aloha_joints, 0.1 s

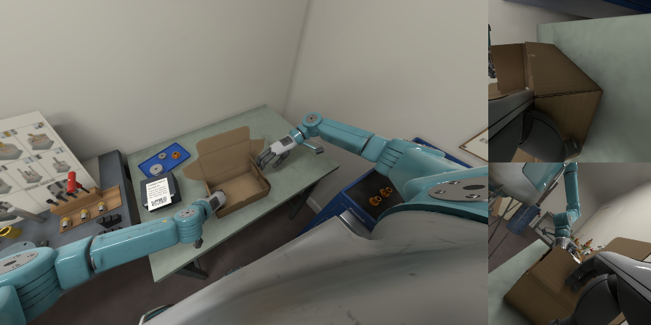R joints 36 55 -44 73 128 -75 -98, 420 -286 100, 1 42 -91, 2 91 42, 55, tips 15 12 124, 22 81 125, 4 82 125. L joints 57 17 -104 97 -5 -50 19, 433 -38 21, 68 13 -72, -13 99 6, 3, tips 11 -38 123, 24 -55 123, 5 -57 124. Torso joints 365. Base. Head -26 52. Camera 115 -32 614, 55 -27 -79, -43 -90 0
[0.995, 0.293, -1.808, 1.685, -0.080, -0.876, 0.334, 0.03, 0.011, -0.038, 0.123, 0.024, -0.055, 0.123, 0.005, -0.057, 0.124, 0.632, 0.967, -0.773, 1.279, 2.231, -1.305, -1.718, 0.57, 0.015, 0.012, 0.124, 0.022, 0.081, 0.125, 0.004, 0.082, 0.125, 0.365, 0.000, 0.000, 0.000, -0.449, 0.908]

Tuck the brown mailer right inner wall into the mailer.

[0.991, 0.274, -1.815, 1.660, -0.060, -0.891, 0.328, 0.00, 0.020, -0.070, 0.106, 0.020, -0.038, 0.115, 0.005, -0.048, 0.120, 0.610, 0.920, -0.767, 1.313, 2.225, -1.249, -1.697, 0.58, 0.015, 0.011, 0.124, 0.021, 0.082, 0.125, 0.004, 0.083, 0.125, 0.365, 0.000, 0.000, 0.000, -0.449, 0.909]
